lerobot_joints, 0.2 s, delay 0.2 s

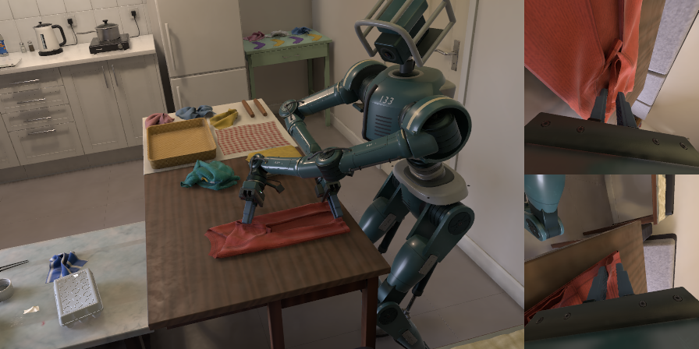R joints 62 37 -103 124 -133 25 -82, 275 63 812, 0 81 -58, 1 58 81, 17. L joints 66 -24 -90 31 21 -101 26, 564 -5 814, 44 68 -58, 32 49 81, 17. Torso joints 353. Base. Camera 743 1225 1656, -17 -86 -48, -97 24 -9
{"right_j1.pos": 61.7, "right_j2.pos": 36.8, "right_j3.pos": -103.4, "right_j4.pos": 123.8, "right_j5.pos": -133.0, "right_j6.pos": 25.0, "right_j7.pos": -81.7, "right_grip.pos": 16, "left_j1.pos": 65.7, "left_j2.pos": -23.5, "left_j3.pos": -90.2, "left_j4.pos": 31.4, "left_j5.pos": 21.3, "left_j6.pos": -101.1, "left_j7.pos": 25.8, "left_grip.pos": 16, "t1.pos": 353.3, "forward.pos": 0.0, "left.pos": 0.0, "turn_left.pos": 0.0}

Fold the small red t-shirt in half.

{"right_j1.pos": 62.2, "right_j2.pos": 37.9, "right_j3.pos": -103.8, "right_j4.pos": 124.5, "right_j5.pos": -132.4, "right_j6.pos": 24.6, "right_j7.pos": -82.2, "right_grip.pos": 16, "left_j1.pos": 65.6, "left_j2.pos": -23.8, "left_j3.pos": -90.2, "left_j4.pos": 31.3, "left_j5.pos": 21.2, "left_j6.pos": -101.3, "left_j7.pos": 25.9, "left_grip.pos": 16, "t1.pos": 353.4, "forward.pos": -0.1, "left.pos": -0.2, "turn_left.pos": 0.0}
